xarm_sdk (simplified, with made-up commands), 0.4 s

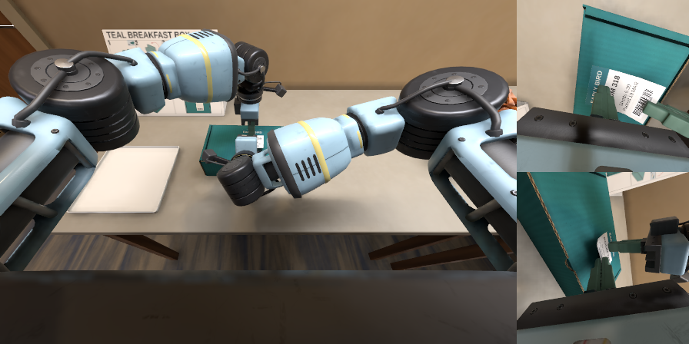R 549 24 106, 87 -4 -49, 49 -1 87, 0. L 631 22 92, -1 0 -100, -100 3 1, 0. Base. Head 0 55. Camera 198 0 481, 57 0 -82, 0 -100 0
right.set_servo_cartesian([549.2, 24.0, 106.2, 119.6, 0.5, 87.9])
right.set_gripper_position(0)
left.set_servo_cartesian([630.6, 21.5, 92.2, 179.6, -0.2, -91.6])
left.set_gripper_position(0)
base.move(0.0, 0.0, 0.0)
head.move(0.0, 55.1)

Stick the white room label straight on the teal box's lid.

right.set_servo_cartesian([546.8, 23.9, 106.1, 119.6, 0.5, 87.9])
right.set_gripper_position(116)
left.set_servo_cartesian([630.7, 20.5, 89.2, 179.3, -0.2, -91.6])
base.move(0.0, -0.1, 0.0)
